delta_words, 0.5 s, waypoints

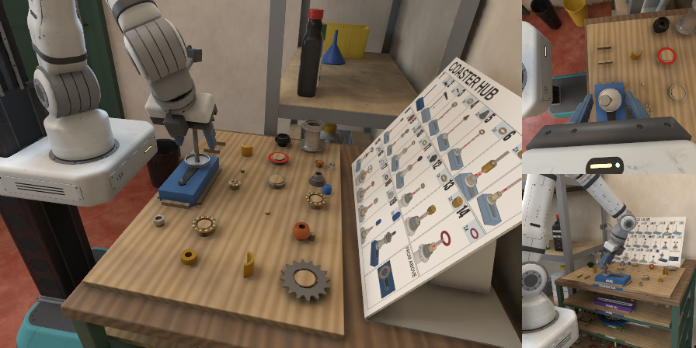R -122 287 588, 10 87 49, 98 0 -20, 59. Camera 1241, 2 52 85, 100 -4 0

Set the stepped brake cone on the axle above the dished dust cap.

R right 21 up 104 tipaway 0 close 17
